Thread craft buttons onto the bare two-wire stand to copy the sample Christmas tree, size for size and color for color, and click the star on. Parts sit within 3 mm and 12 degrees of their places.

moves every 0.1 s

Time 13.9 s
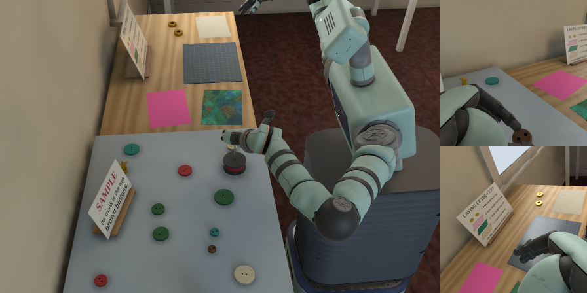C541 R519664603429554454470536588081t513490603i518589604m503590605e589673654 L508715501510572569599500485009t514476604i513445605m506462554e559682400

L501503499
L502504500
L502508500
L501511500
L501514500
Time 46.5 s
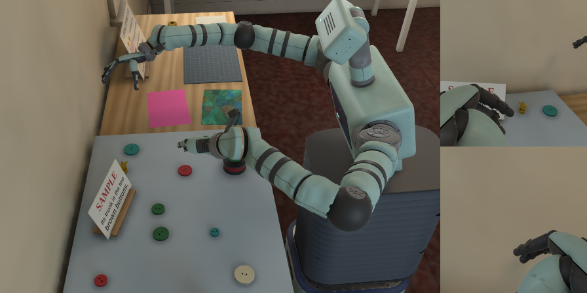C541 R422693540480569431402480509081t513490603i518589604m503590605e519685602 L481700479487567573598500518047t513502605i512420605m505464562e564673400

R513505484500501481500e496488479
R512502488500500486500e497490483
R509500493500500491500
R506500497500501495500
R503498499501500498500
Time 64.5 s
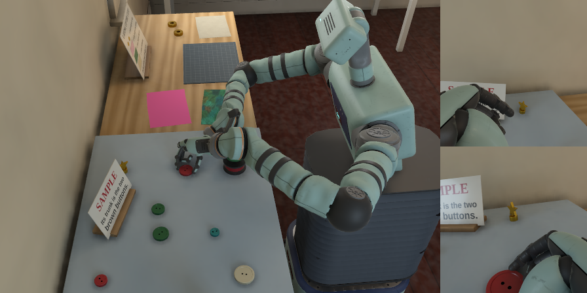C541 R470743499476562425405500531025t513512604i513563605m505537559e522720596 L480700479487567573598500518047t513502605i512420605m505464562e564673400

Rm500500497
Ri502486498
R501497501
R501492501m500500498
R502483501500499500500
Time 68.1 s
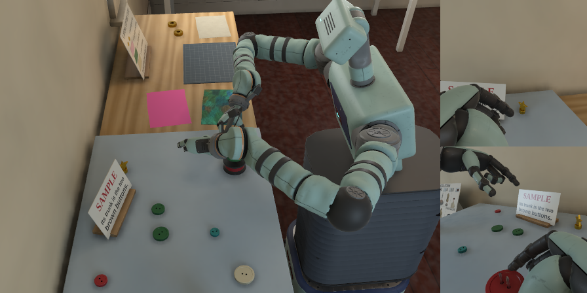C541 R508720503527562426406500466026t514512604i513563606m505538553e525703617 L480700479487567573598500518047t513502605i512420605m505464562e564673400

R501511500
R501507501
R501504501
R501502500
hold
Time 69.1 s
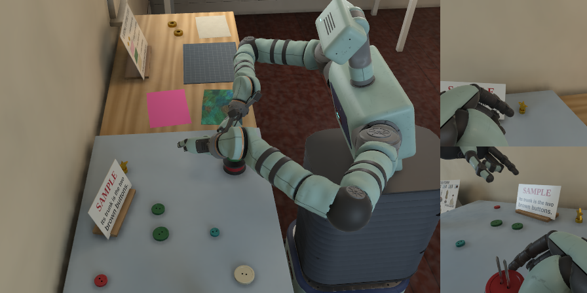C541 R508725503527562426406500466029t514510604i513565606m505538553e526707617 L480700479487567573598500518047t513502605i512420605m505464562e564673400

Rt500498500i500502500
Rt500495500i500507500m500500501
Rt499494500i500508500m500499505
Rt499497500m500498506
Ri500502500m500499506
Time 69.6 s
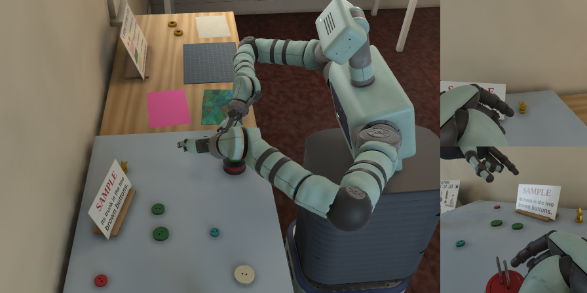C541 R508725503527562426406500466037t513505605i513573606m505536558e526707617 L480700479487567573598500518047t513502605i512420605m505464562e564673400

Rm500500505
R501497501
R502495501
Rm500500501
R501498500
hold
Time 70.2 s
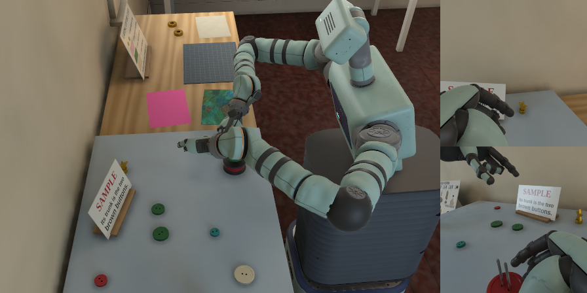C541 R508725503527562426406500466037t513505605i513573606m505536562e526706617 L480700479487567573598500518047t513502605i512420605m505464562e564673400

hold
R500494505 L497502495500498500500t499498500i500502500
R498489510 L492507488500495500500t499496500i500505500
R496483514500501501500 L488515482501491501500t500496500
R494478517e506477514 L486522478501488501500t500496500i500505500
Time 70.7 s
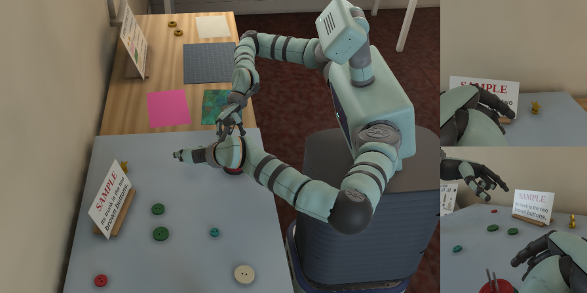C541 R506719507526562426406500467037t513505605i513573606m505536562e527702620 L476705473479566572596500528041t512498605i512424605m505464562e564674399

R486473521501504500500e508472516 L484527476501485501500t500496500i500504500
R478471525502507500500 L482530475502484501500
R471473526502508501500 L482531475502483501500t500497500i500502500
R467477526502508501500 L482532476501483501500t500499500i500503500
R467480525502508501500 L482532479501484501500t501494500i501507500m500500499
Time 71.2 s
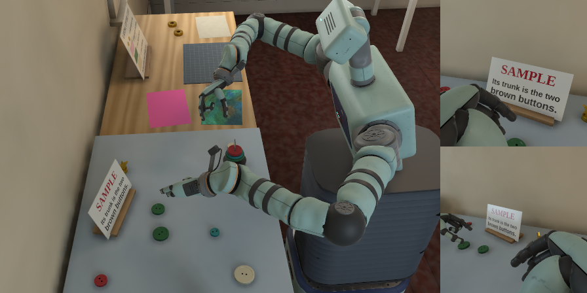C541 R491706521516565425402500479037t513505605i513573606m505536562e532689627 L465723459458564565584500555035t512494605i513429605m505464562e562683398

R468482523502508500500 L483531482501485501500t500501500i501500500m500500501
R473485519502507500500 L486527489500488501500t500499500i500498500
R478488515502505501500 L489524496500490501500t500501500m500500501
R484491511501504501500 L492517501500493501500
R490493508 L495511503500495501500
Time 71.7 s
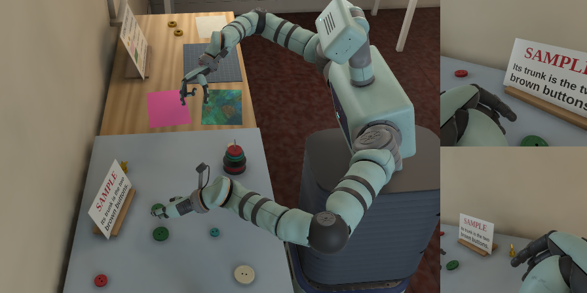C541 R477700529508567426401500489037t513505605i513573606m505536562e533685629 L458736454446562557572500569034t513493605i513429605m505464563e557694401

R496496504 L499505502
R500498501
hold
hold
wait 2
L500498501
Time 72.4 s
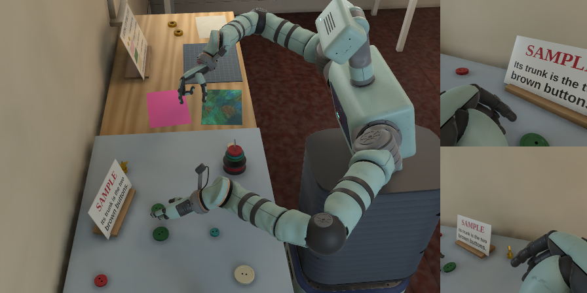C541 R476700530508567426401500489037t513505605i513573606m505536562e533685629 L457737455445562556571500570034t513493605i513429605m505464563e556696402

L500498502
hold
hold
hold
L498501503e493500505
L495504507
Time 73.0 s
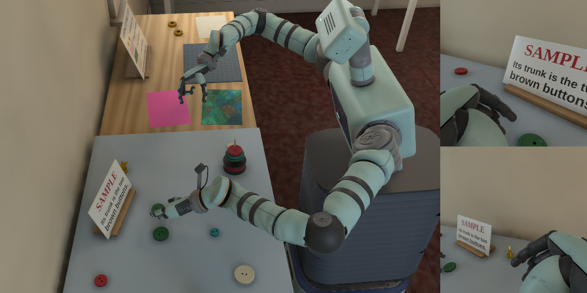C541 R477700530508567426401500489037t513505605i513573606m505536562e533685629 L457738456445562556571500570034t513493605i513429605m505464563e555696402

R501498501 L494507508
L495508506
L498507504
L500505502
hold
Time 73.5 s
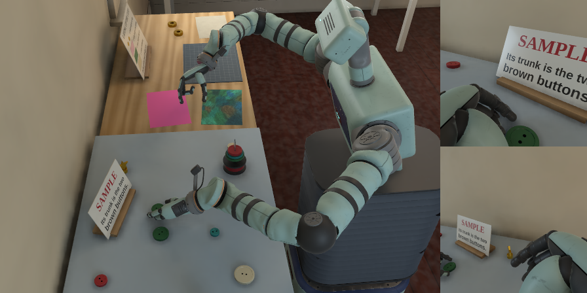C541 R477700530508567426401500489037t513505605i513573606m505536562e533685629 L454742458445562556571500570034t513493605i513429605m505464563e552699405

hold
hold
Lt500495500i500505500
Lt500490500i500511500
Lt500489500i500512500
Lt500493500i500504500
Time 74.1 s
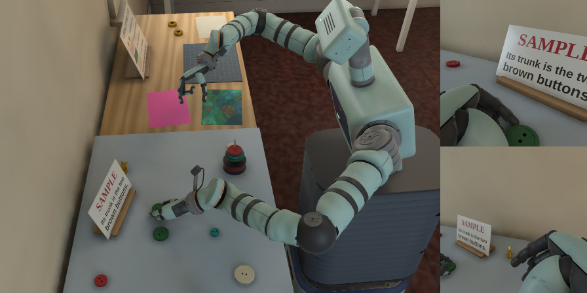C541 R477700530508567426401500489037t513505605i513573606m505536562e533685629 L454742458445562556571500570022t513485605i513438606m505464563e552699405

Lt500497499i501504499m500500499
Lt500493498i501508498m500500497
Lt500490498i501513498
Lt501489498i501511498m500500497
Lt501487498i501512498m500500497
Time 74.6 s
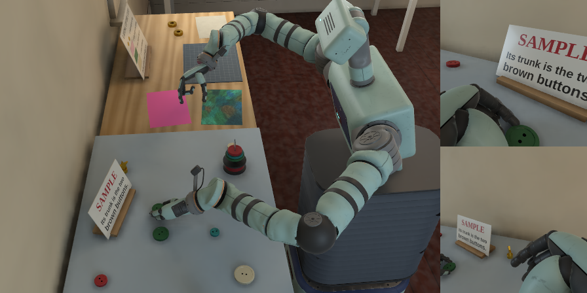C541 R477700530508567426401500489037t513505605i513573606m505536562e533685629 L454742458445562556571500570021t513485604i513439605m505464560e552699405

Lt501486497i501513497
Lm500500497
hold
Li502514497m500500497
L501495500
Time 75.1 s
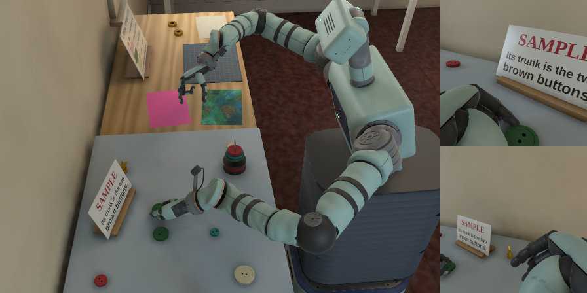C541 R477700530508567426401500489037t513505605i513573606m505536562e533685629 L454742458445562556571500570020t513484604i512439605m505463555e552699405

L501488500m500500498
L502476501500503500500
L504463503500508500500
L506454504500512500500m500499499
L508451506500514500500e507467497
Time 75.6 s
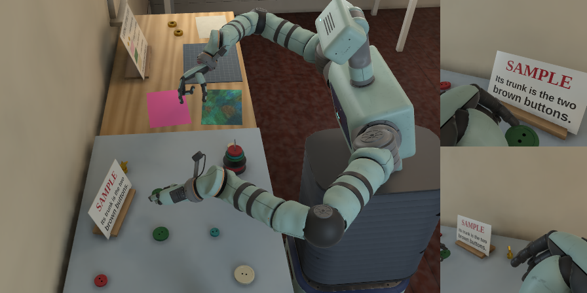C541 R477700530508567426401500489037t513505605i513573606m505536562e533685629 L456725460453562562580500560020t513484604i512439605m505463553e554690403

L510450508500515500500
L512451509500515500500
L515452511500516500500
L517453513500517500500
L519455515501518499500
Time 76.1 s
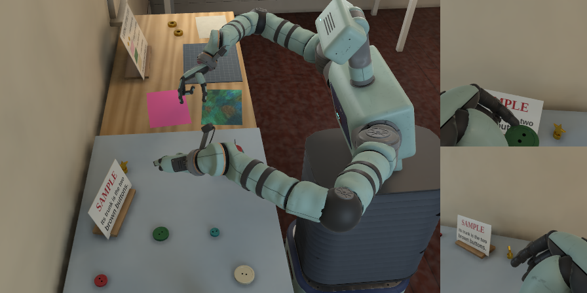C541 R477700530508567426401500489037t513505605i513573606m505536562e533685629 L464700466473562573594501534021t513484604i512439605m505463553e560675401

L521457517501518499500
L524460519500518500500
L527465522500518500500
L530470525500518500500
L533477527500518500500
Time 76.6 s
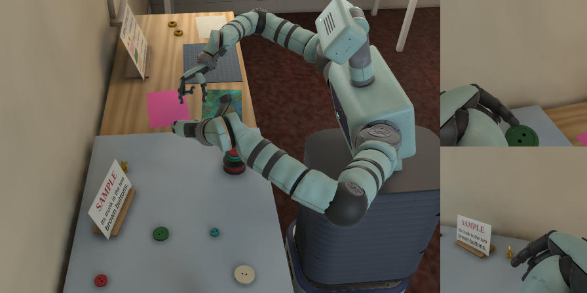C541 R477700530508567426401500489037t513505605i513573606m505536562e533685629 L478681478498562578600501502021t513484604i512439605m505463553e562671402

L536488529500518499500
L538499530500519499500
L536510530500518499500
L533520528500517499500e493510501
L530529525500517500500e492513501
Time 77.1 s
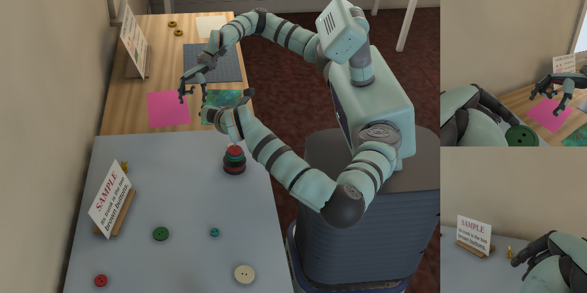C541 R477700530508567426401500489037t513505605i513573606m505536562e533685629 L498686494523563574595500470021t513484604i512439605m505463553e561673402

L526536522500517500500
L522540518500516499500
L517541514500514499500
L512538510500511500500
L508531506500509500500
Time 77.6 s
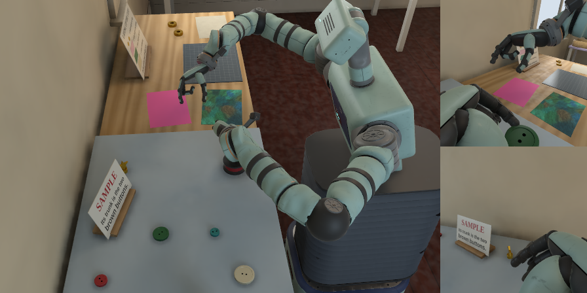C541 R476700530508567426401500489037t513505605i513573606m505536562e533685629 L507707501541563566585500447021t513484604i512439605m505463553e556684402

L504522503
L502513501500502500500
L502506500
hold
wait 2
L500499501
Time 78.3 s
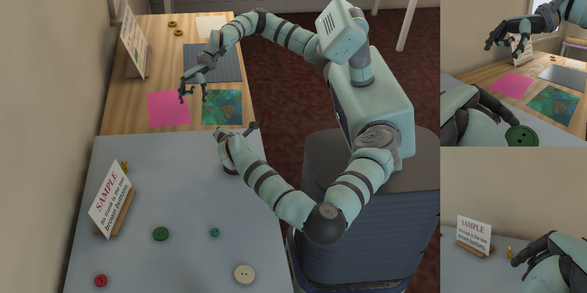C541 R477700530508567426401500489037t513505605i513573606m505536562e533685629 L508713502544562565583500444021t513484604i512439605m505463553e554689403

hold
L501500500500499500500
L501501500
L501502500
L501502500
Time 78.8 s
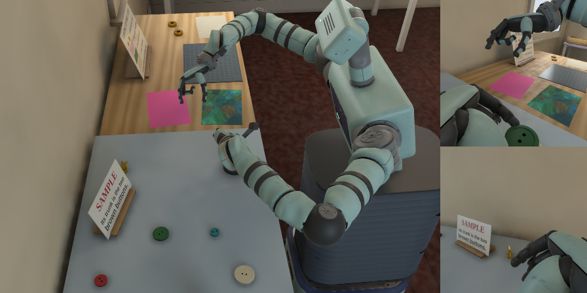C541 R477700530508567426401500489037t513505605i513573606m505536562e533685629 L507714502543562565583500444021t513484604i512439605m505463553e554690403

L501502500
L501501500
L502500500
hold
hold
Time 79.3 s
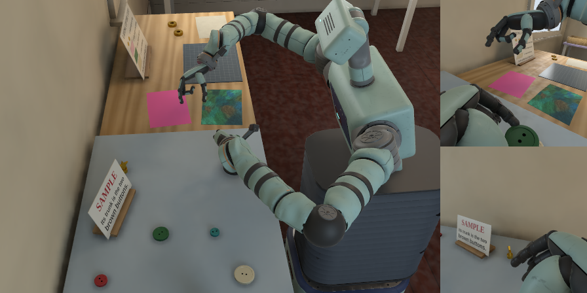C541 R477700530508567426401500489037t513505605i513573606m505536562e533685629 L508715502543562565583500444021t513484604i512439605m505463553e554690403

hold
L501501500
L501504500
L501508501
L501510501
L501511500e498505502
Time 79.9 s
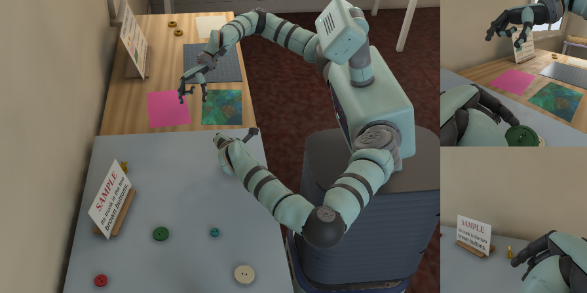C541 R477700530508567426401500489037t513505605i513573606m505536562e533685629 L507719502543562565583500444021t513484604i512439605m505463553e554692403

L501510500e498504502
L501507500
L501505500
L501502500
Lt500490499i501511498
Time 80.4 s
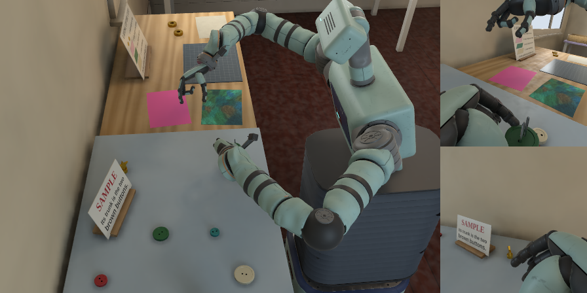C541 R477700530508567426401500489037t513505605i513573606m505536562e533685629 L507723502543562565583500444021t513484604i512439605m505463553e554693403

Lt500496500i501504500
Lt500501500i500499500
L501499500t500501500
Lt500502500i500498500
Lt500502500i500498500
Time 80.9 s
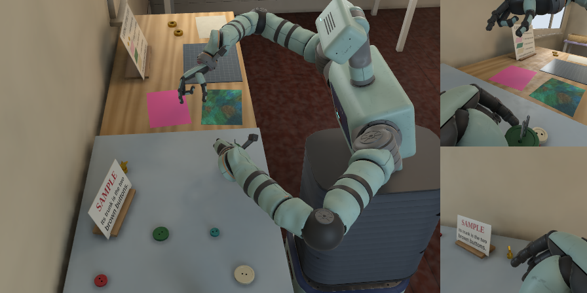C541 R477700530508567426401500489037t513505605i513573606m505536562e533685629 L507723502543562565583500444024t513486604i512437605m505463553e554694403

Lt500505500i500493500m500500501
Lt500505500m500501505
Lm500500505
Lm500500505
Lm500500505
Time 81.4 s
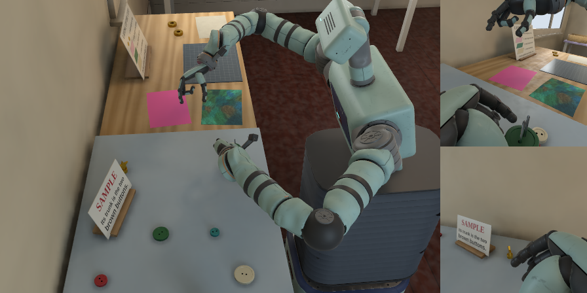C541 R477700530508567426401500489037t513505605i513573606m505536562e533685629 L507723502543562565583500444032t513491605i512430605m505463558e554694403

L501497501
L501495501m500500503
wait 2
L501498500
hold
R502499500t500502500 L501498499
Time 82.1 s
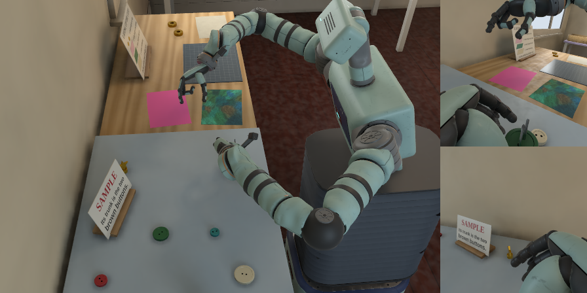C541 R477700530508567426401500489037t513505605i513573606m505536562e533685629 L507722502543562565583500444032t513492605i512430605m505463562e554693403

R509504501t500505500i500498500 L499494496
R518510502501500500500 L496489493
R526519504t500503500i500497500 L494481489500499500500
R532528505501499500500 L493475486500496500500
R535534505i500497500 L494468485499490500500
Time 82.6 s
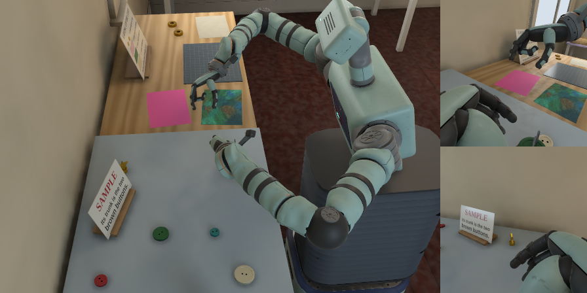C541 R487709531508568427401500489031t513510605i513570606m505536562e538687634 L504715497542562566585500447032t513492605i512430605m505463562e556690401

R535537504501499500500t500504500 L496463486499485501500
R534538502501498500500t499500500i500500499 L498462486499483501500
R532537501t500503500i500498500 L498464485499483500500
R525534498501499499500t500498500i499500500 L498467484499483500500
R517529495502499499500t500499500 L498469483499483501500
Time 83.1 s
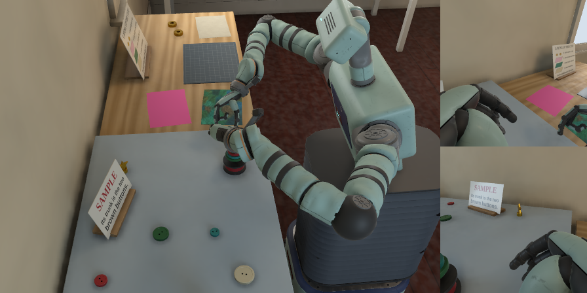C541 R504729532509569428401500487028t513512605i513568606m505536562e543698639 L502696489519564574597500475032t513492605i512430605m505463562e568676397

R510521494501499500500i500501500 L499471481499483501500
R505514494t500499500 L499473479499483500500
R503507496 L498476477499483500500
L497478474499483500500
L497483472499484500500
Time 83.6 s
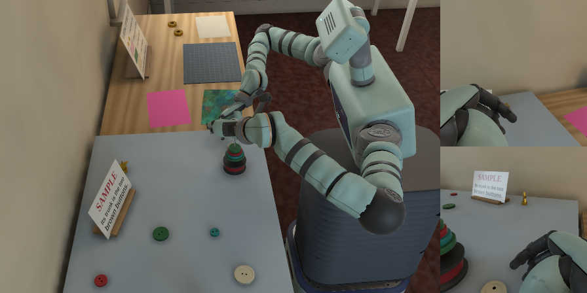C541 R506737530510569428401500486030t513510605i513569606m505536562e542705637 L499683476494565575600500508032t513492605i512430605m505463562e579669395

L497488470499485500500
L497494472499487500500
L498500476498489500500
L499504482499492500500
L499505488499494500500
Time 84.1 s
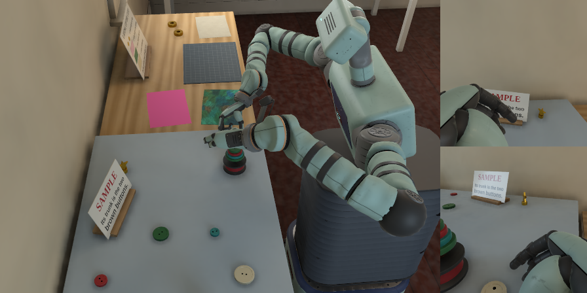C541 R506737530510569428401500486030t513510605i513569606m505536562e542705637 L497681462477566571595500530032t513492605i512430605m505463562e588668393

L500503494
hold
L501498501500500500500
L501498501
R501499500
R501502496
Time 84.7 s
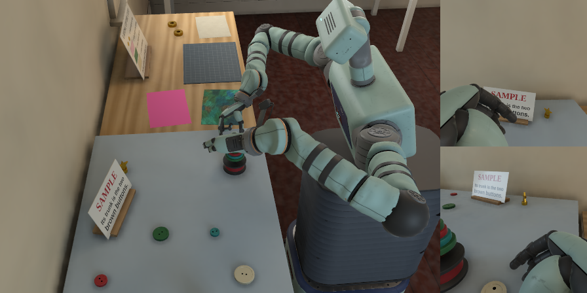C541 R506737530510569428401500486030t513510605i513569606m505536562e542705637 L497682460476567570594500533032t513492605i512430605m505463562e588668393

R502505492
R502508492
R502509493e494508493
R502507496e496506495
R501505498
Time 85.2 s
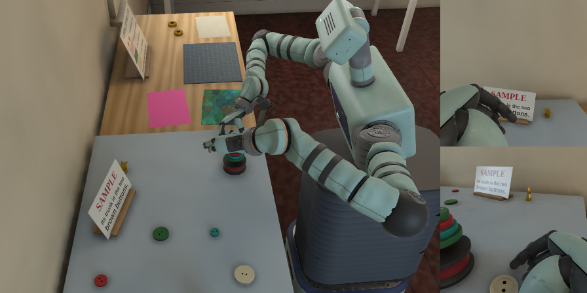C541 R507741526510569428401500486030t513510605i513569606m505536562e539710634 L497682460476567570594500533032t513492605i512430605m505463562e588669393

hold
R501500500
hold
Rt500506500i500495500
Rt500511500i500489500
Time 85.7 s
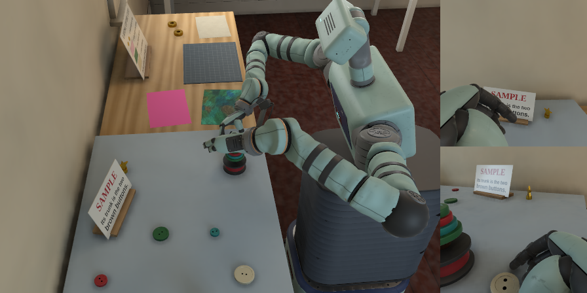C541 R507742526510569428401500486027t513512605i513567606m505536562e539711634 L497682460476567570594500533032t513492605i512430605m505463562e588669393

Rt500512500i500488500
Rt500501500i500497500
Rt500505499i501494499m500500499
Ri501493498m500500497
Rt500507498
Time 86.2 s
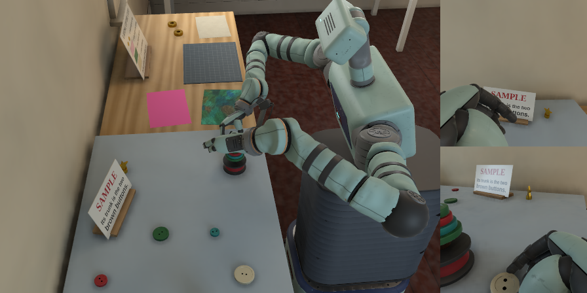C541 R507742526510569428401500486017t513518605i513559605m505536560e539711634 L497682460476567570594500533032t513492605i512430605m505463562e588669393

Rt500507499m500500497
Rm500500497
Ri500494499
Rm500500498
R501494501
R501487501500499500500
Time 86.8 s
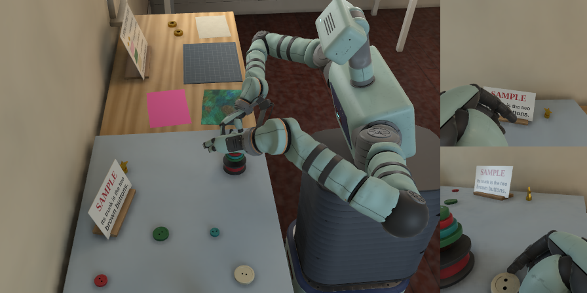C541 R507741526510569428401500486016t513519605i513559605m505536556e539710634 L497682460476567570594500533032t513492605i512430605m505463562e588669393

R501478499500495500500m500501499
R500469498500489500500
R500464497500485500500
R499463496500483500500t501508498i501492498m500500499
R499464495500482500500t501509498i501491498m500500498
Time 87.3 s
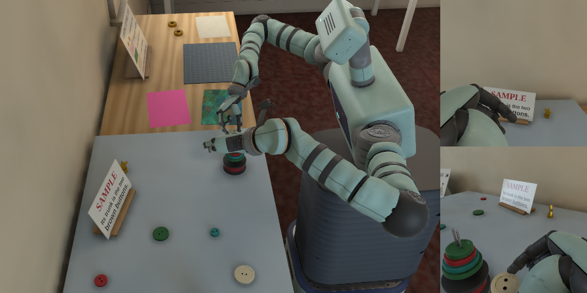C541 R507724524527570433407500463016t513519604i513559605m505537555e537694634 L497682460475567570594500533032t513492605i512430605m505463562e588669393

R499465494500482500500t501510498i502489498
R499466492500482500500t501512497i502488497
R500468490499481500500t500510498i501490498
R501469489499481500500t500506499i500494499
R501470488500482500500
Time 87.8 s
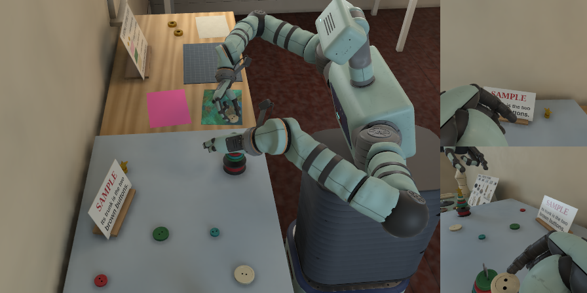C541 R507707520548570446425500433017t513519604i513559605m505537553e532687628 L497682460476567570594500533032t513492605i512430605m505463562e588669393

R501472485500482500500
R501473481499481500500m500500501
R501482477499482500500
R501494472500483500500
R502507473500483500500
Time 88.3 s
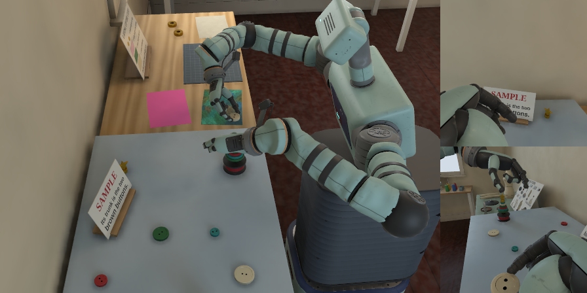C541 R507699508563569466453500412017t513519604i513559605m505537554e521688610 L497682460475567570594500533032t513492605i512430605m505463562e588669393

R502520479500483500500t500507499
R501526487500485500500t500508498i501491498
R501525493500489500500t500510498i501490498m500500499
R501520498500493500500t501511497i502489497
R501513501t501512497i502487497e500516493
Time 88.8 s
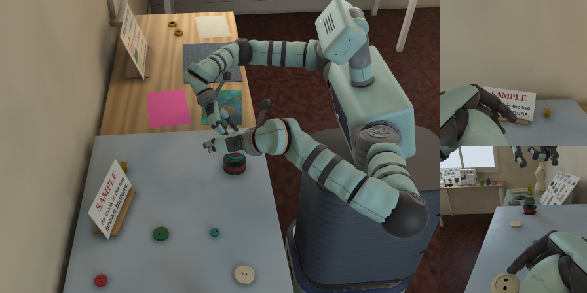C541 R507712502570569481473500404016t513519604i513559605m505537554e517697596 L497682460476567570594500533032t513492605i512430605m505463562e588669393

R501506501t501511498i502489498e501513496
R502501501t501507499i501493499
Rt500506499i500494499
hold
Rm500500501
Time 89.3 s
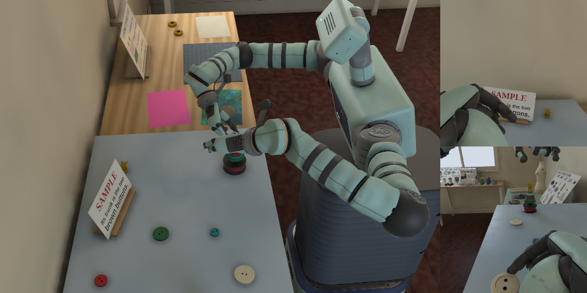C541 R507713502570569481473500404017t513519604i512559606m505537553e517700596 L497682460476567570594500533032t513492605i512430605m505463562e589668393

R501499501t501506499
hold
R501500501
R501501501
R501501501
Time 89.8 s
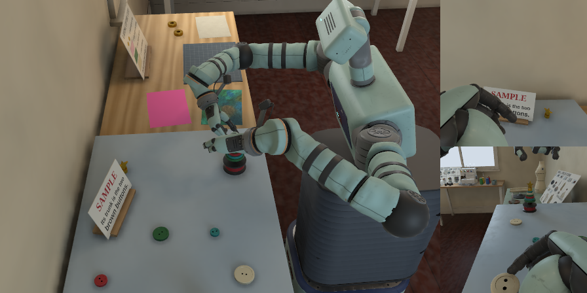C541 R507714502570569481473500404017t513519604i512559606m505537554e517701596 L497682460476567570594500533032t513492605i512430605m505463562e589668393

R501501501
R501501501
R502502501
hold
R501500501
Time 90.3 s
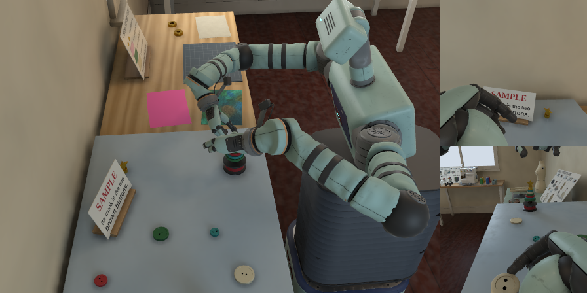C541 R508715502570569481473500404017t513519604i512559606m505537554e517702596 L497682460476567570594500533032t513492605i512430605m505463562e589668393

hold
hold
hold
R501501501t499506499
R501504501
R501507501
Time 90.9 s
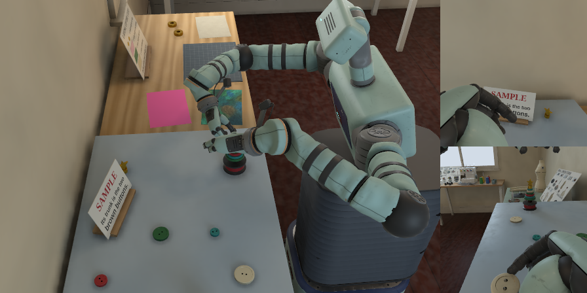C541 R507717502570569481473500404017t513519604i512559606m505537554e517703596 L497682460476567570594500533032t513492605i512430605m505463562e589668393

R501510501
R501508501
R502505501
R502503501
R501502501t500505499i501495499
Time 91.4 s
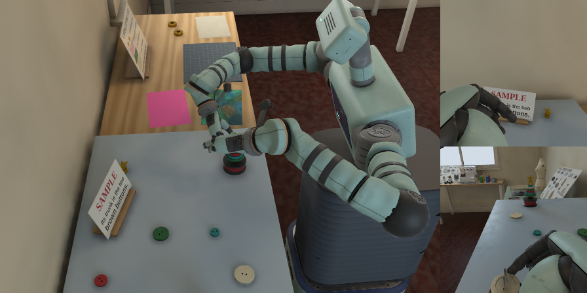C541 R508721502570569481473500404017t512519604i512559606m505537554e518705596 L497682460476567570594500533032t513492605i512430605m505463562e589668393

Rt500502500i500498500
Rt500499500i500501500
Rt500499500i500501500
Rt500498500i500502500
Rt500497500i500503500
Rt500494500i500506500m500500501
Ri500506500m500499504
Rm500499506
